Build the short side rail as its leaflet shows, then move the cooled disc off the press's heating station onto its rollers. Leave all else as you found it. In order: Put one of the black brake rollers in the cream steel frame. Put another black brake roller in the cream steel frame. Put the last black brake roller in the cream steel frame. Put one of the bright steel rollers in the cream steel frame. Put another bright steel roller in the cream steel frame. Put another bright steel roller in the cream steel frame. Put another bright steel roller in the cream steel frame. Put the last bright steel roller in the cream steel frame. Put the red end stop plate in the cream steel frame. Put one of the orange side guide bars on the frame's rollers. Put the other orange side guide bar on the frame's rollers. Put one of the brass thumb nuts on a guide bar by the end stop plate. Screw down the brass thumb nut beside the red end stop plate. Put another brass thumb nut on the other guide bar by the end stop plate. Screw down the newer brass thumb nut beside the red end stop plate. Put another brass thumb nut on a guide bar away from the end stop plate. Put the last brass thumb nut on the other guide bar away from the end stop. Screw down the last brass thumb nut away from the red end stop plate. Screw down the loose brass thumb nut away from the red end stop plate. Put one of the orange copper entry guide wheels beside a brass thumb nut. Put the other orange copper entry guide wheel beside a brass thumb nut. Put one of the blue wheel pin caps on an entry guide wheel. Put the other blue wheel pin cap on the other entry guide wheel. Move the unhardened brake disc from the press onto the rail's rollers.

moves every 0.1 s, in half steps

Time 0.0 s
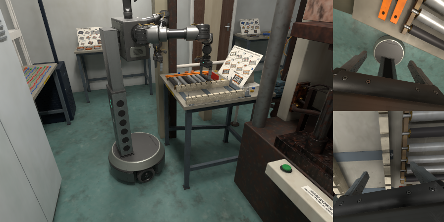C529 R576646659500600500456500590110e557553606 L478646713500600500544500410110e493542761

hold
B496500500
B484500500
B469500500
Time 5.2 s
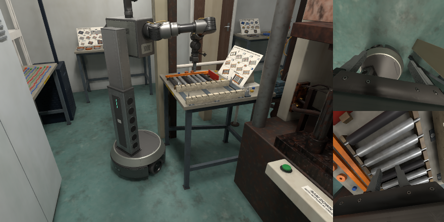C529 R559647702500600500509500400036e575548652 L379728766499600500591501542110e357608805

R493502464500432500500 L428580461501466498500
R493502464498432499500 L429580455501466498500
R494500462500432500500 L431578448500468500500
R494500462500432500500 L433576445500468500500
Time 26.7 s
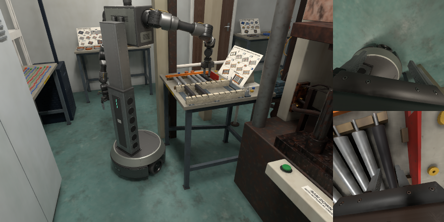C529 R588664707500600500596501527036e571560659 L342750731500600500549500587110e347621753

R501548498501500498500
R500528500
R500510500
hold
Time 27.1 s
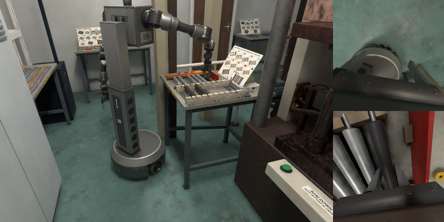C529 R588669707500600500596500527036e570564661 L342750731500600500549500587110e347621753

hold
R500500500500500500485
hold
hold
hold
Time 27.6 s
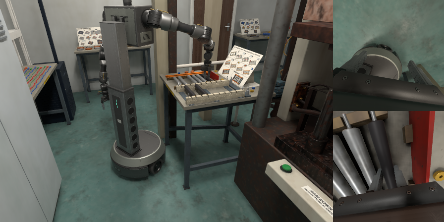C529 R588670707500600500596500527029e570564661 L342750731500600500549500587110e347621753

hold
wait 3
R500462500
R501428496
R503412478e520442456
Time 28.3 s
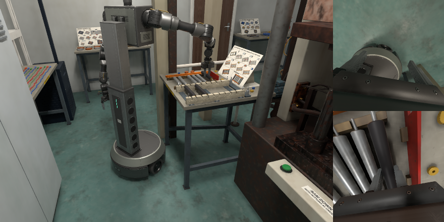C529 R589661706500600500596500527029e571560658 L342750731500600500549500587110e347621753

R502424451e517448439
R507450422e512460421
R511478401
R512494390
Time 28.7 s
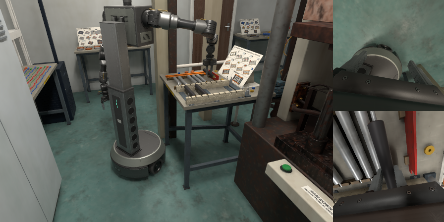C529 R590652689500600500596500527029e574552642 L342750731500600500549500587110e347621753

R512498390
R511498391
R511498391
R511496391
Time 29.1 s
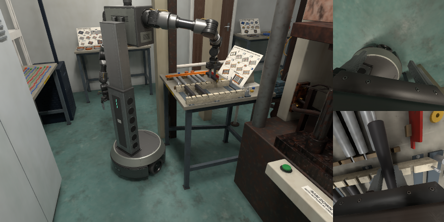C529 R593653667500600500596500527029e572549623 L342750731500600500549500587110e347621753

R511496391
R512498390
R512498392500502500500
R512496390
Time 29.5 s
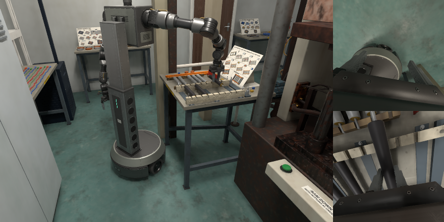C529 R596653644500600500596500526029e567546608 L342750731500600500549500587110e347621753

R510496396
R506496434
R501498477498500499500
hold
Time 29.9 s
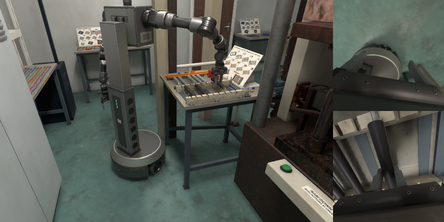C529 R597653633501600500596499526029e563544600 L342750731500600500549500587110e347621753

hold
hold
R499512502
R498530503502498501500
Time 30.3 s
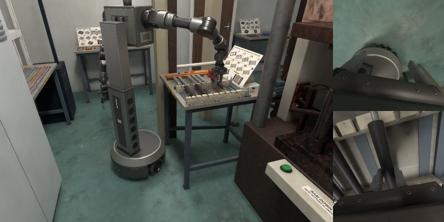C529 R597655633500600500596500526029e563544601 L342750731500600500549500587110e347621753

R499540504
R501538503
R499528502
R497520501500500500510
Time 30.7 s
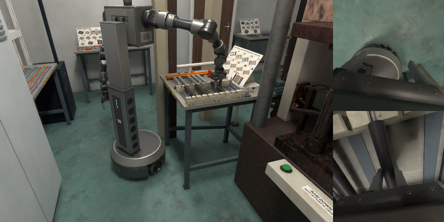C529 R597662633500600500596500527029e565548604 L342750731500600500549500587110e347621753

R497510501500500500507
R500502500
hold
hold
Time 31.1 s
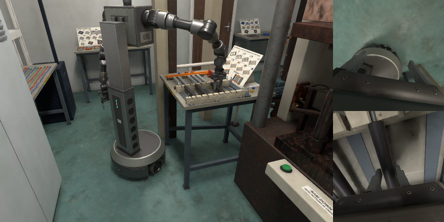C529 R597663634500600500596500527036e565549605 L342750731500600500549500587110e347621753

hold
hold
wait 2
R495464504
R485432512
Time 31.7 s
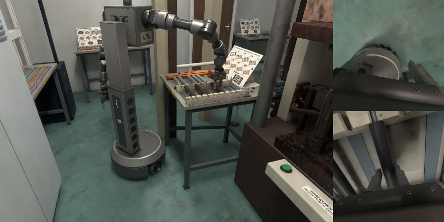C529 R597661634500600500596500527036e565548604 L342750731500600500549500587110e347621753

R457438531
R426464552
R412486566
R408496571
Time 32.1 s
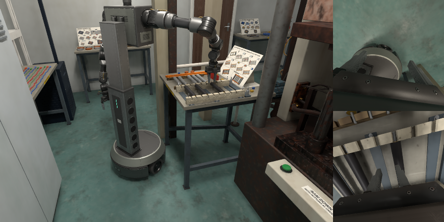C529 R584652643500600500596500527036e563544600 L341750731500600500549500587110e347621753

R410500569e515504527
R408500568e519508540
R408500568e520518545
R404502567e521528555
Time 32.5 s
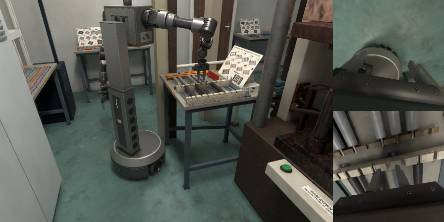C529 R565652657500600500596500527036e566546607 L342750731500600500549500587110e347621753

R408500568e523528569
R410500569
R408500568
R409500566
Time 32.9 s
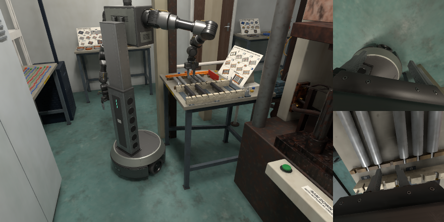C529 R546652671500600500596500527036e571553623 L342750731500600500549500587110e347621753

R408500568
R408502568
R413508564
R426516556e487530626
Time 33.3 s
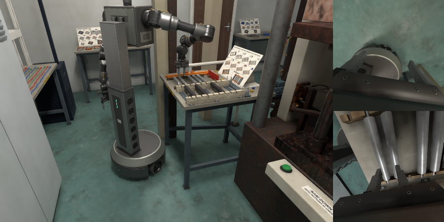C529 R527653684500600500596500527036e572562648 L342750731500600500549500587110e347621753

R454512532e489512584
R485504512
hold
hold
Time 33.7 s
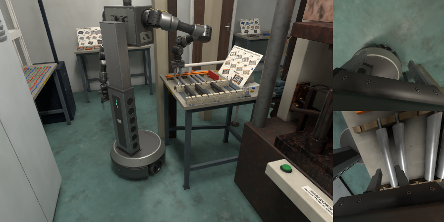C529 R521654689500600500596500527036e570563659 L342750731500600500549500587110e347621753

hold
hold
hold
hold
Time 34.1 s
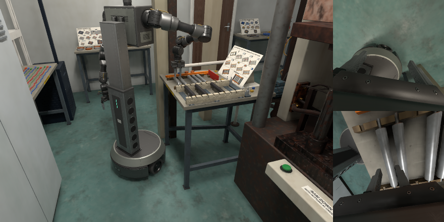C529 R521654689500600500596500527036e570563659 L342750731500600500549500587110e347621753

R500500500
hold
hold
R502524501498500499500
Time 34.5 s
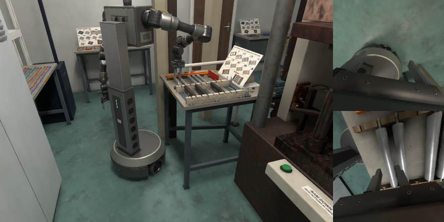C529 R521654689500600500596500527036e570563659 L342750731500600500549500587110e347621753

R503548499
R501562498
R501562498
R501548498
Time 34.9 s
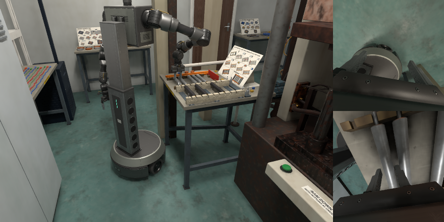C529 R522666689500600499596500527036e568571657 L342750731500600500549500587110e347621753

R501528498
R500510500
hold
hold
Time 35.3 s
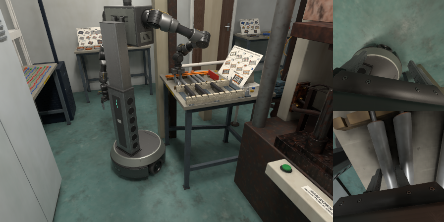C529 R522669688500600499596500527036e567573656 L342750731500600500549500587110e347621753

R500500500500500500485
hold
hold
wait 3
R500498500500500500490
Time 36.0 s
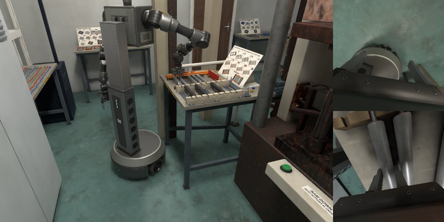C529 R522669688500600499596500527029e567573656 L342750731500600500549500587110e347621753

R500494500
R500462500
R502430497
R509420480
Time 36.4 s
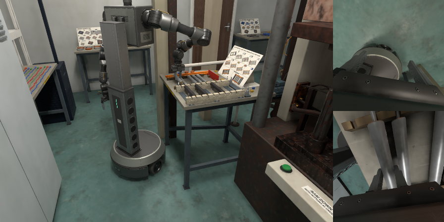C529 R522660688500600500596500527029e569569657 L342750731500600500549500587110e347621753

R518426456
R531454429
R540480409e509460376
R545496398e495464354
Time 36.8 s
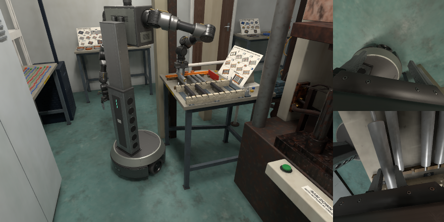C529 R529652673500600499596500527029e572560640 L342750731500600500549500587110e347621753

R545496398e483460351
R544496399e470456352
R543496401e461450362
R546498401
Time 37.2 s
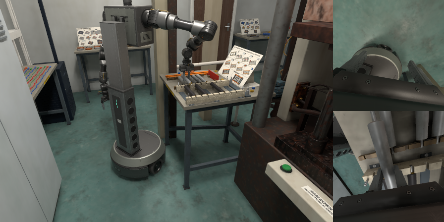C529 R539652652500600499596500527029e567551610 L342750731500600500549500587110e347621753

R545498398 L500500500
R546498401
R547496399
R544496399
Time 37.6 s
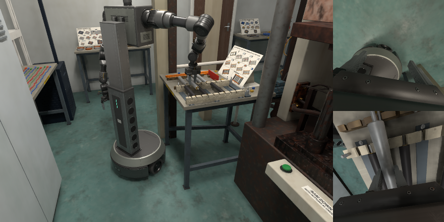C529 R549652631500600500596500527029e556540589 L342750731500600500549500587110e347621753

R541496407
R526498440
hold
R500498500
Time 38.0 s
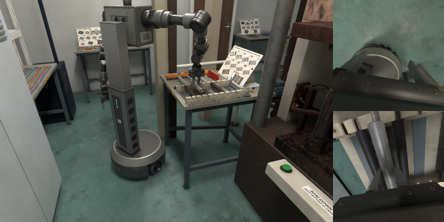C529 R553652621500600500596500527029e550534581 L342750731500600500549500587110e347621753

hold
hold
R500514500
R500532500502502501500
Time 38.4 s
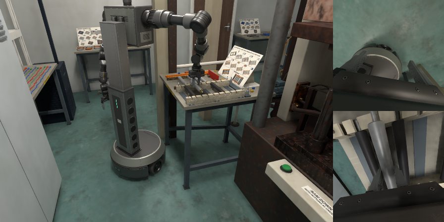C529 R553654621500600500596500527029e550535582 L342750731500600500549500587110e347621753

R499544502
R499542502500500500500
R499532502
R500522500500500500510
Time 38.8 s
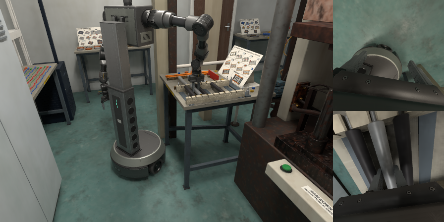C529 R553663621500600500596500527029e554540587 L342750731500600500549500587110e347621753

R498508499500500500507
hold
hold
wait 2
R500500500
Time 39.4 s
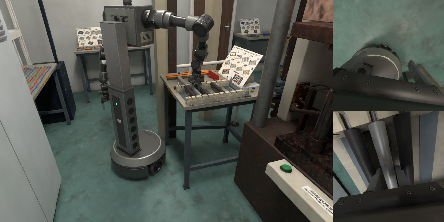C529 R553663621500600500596500527036e555540587 L342750731500600500549500587110e347621753

hold
R499500497
hold
hold
hold
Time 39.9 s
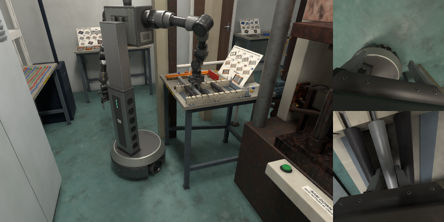C529 R553663621500600500596500527036e555540587 L342750731500600500549500587110e347621753

R499466504
R495436514
R488440543
R479464573
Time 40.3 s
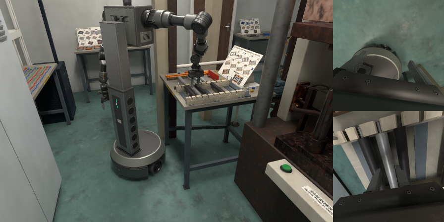C529 R551653626500600500596500527036e552536584 L341750731500600500549500587110e347621753

R474484596
R475494601
R474500603
R473500600e553544594
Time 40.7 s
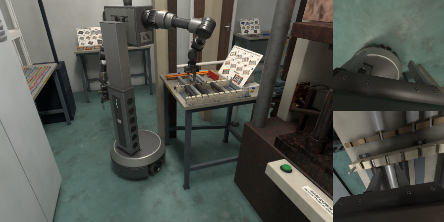C529 R546652647500600500596500527036e561545597 L342750731500600500549500587110e347621753

R472500602e552540605
R472498602e546536618
R470500601
R472500602
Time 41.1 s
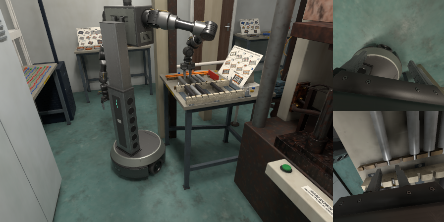C529 R539652668500600500596500527036e570553620 L342750731500600500549500587110e347621753

R473500600
R474502599
R474508591
R477514581501500498500
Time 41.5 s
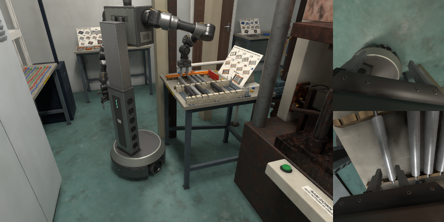C529 R534653688500600500596500527036e573558645 L342750731500600500549500587110e347621753

R486512549
hold
hold
R499500497
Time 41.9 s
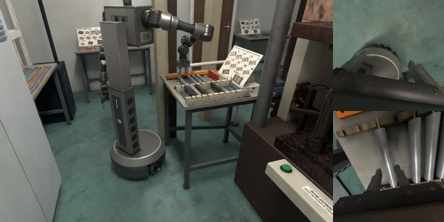C529 R533654692500600500596500527036e572561652 L342750731500600500549500587110e347621753

hold
R500512500
R499534497
R499554497499500502500
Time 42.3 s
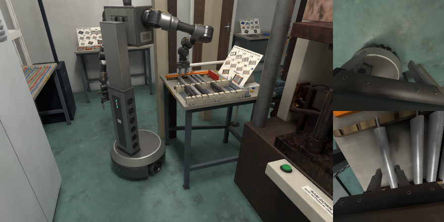C529 R533659691500600500596500527036e571563651 L342750731500600500549500587110e347621753

R499566497e489534502
R501558498
R500538500
R499516502
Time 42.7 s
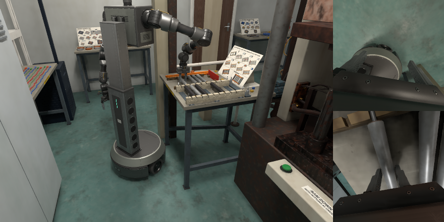C529 R533669691499600500596501527036e569569652 L342750731500600500549500587110e347621753

hold
hold
R501500498500500500485
hold
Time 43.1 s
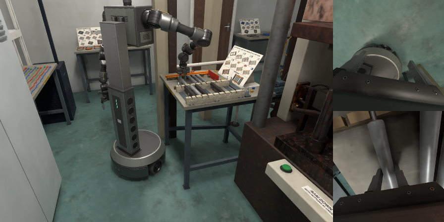C529 R533669691499600500596501527029e569569652 L342750731500600500549500587110e347621753

R500500500
hold
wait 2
R500462500
R502426497
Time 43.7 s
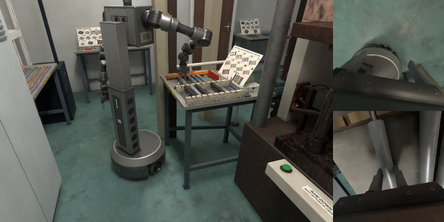C529 R533667691499600500596501527029e570568652 L342750731500600500549500587110e347621753

R513416480
R528428456
R544454431
R555482412
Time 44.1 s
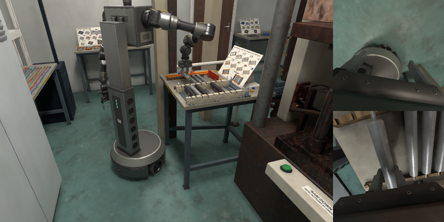C529 R538653683500600500596500527029e573557640 L342750731500600500549500587110e347621753

R561496403
R563498403
R562498405
R560498405
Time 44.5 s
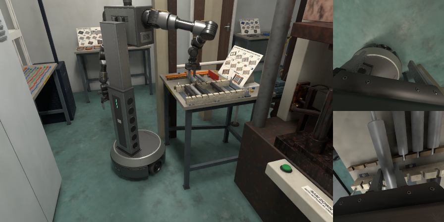C529 R551653663499600500596501527029e569551615 L342750731500600500549500587110e347621753

R560496405
R561498406
R562498405
R562498402
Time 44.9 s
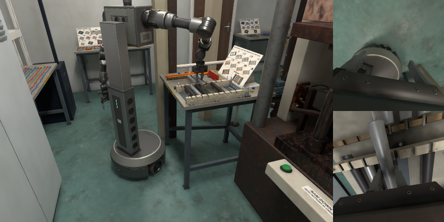C529 R564653644499600500596501527029e561543597 L342750731500600500549500587110e347621753

R562496405
R557496413
R535498444
R513498477
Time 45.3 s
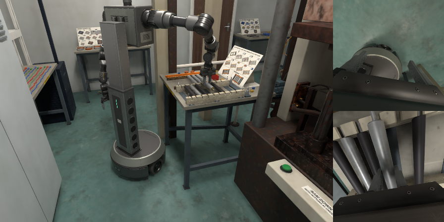C529 R575652627499600500596501527029e556539589 L342750731500600500549500587110e347621753

hold
hold
hold
hold
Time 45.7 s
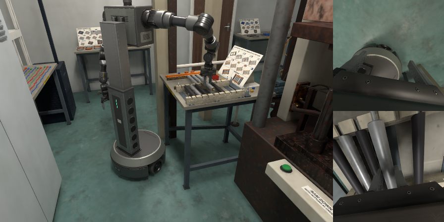C529 R575652627500600500596501527029e556539588 L342750731500600500549500587110e347621753

R499498502
hold
hold
hold
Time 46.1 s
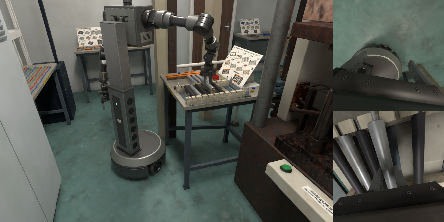C529 R575653627499600500596501527029e556539589 L342750731500600500549500587110e347621753

R499514502501500498500
R499530502
R497542501
R500540500
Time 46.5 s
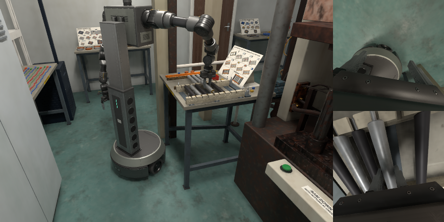C529 R575658627500600500596500527029e557541591 L342750731500600500549500587110e347621753

R500532500
R498520499500500500510
R497508501500500500507
hold
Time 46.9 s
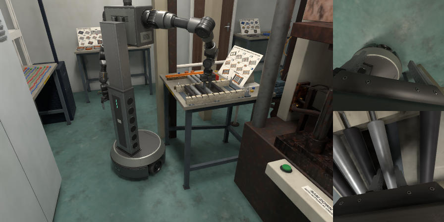C529 R575663627500600500596500527030e559544594 L342750731500600500549500587110e347621753

hold
hold
hold
hold
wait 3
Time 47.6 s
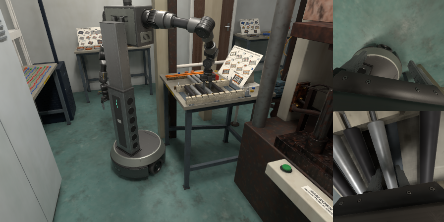C529 R575663627500600500596500527036e559544594 L342750731500600500549500587110e347621753

R501500498
hold
hold
hold
R499466504
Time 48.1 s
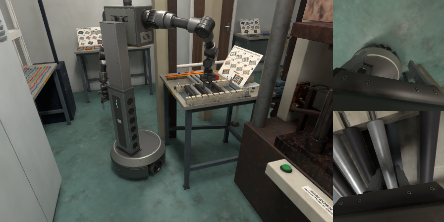C529 R575663627500600500596500527036e559544593 L342750731500600500549500587110e347621753

R495436514
R488440543
R478464572
R474484596
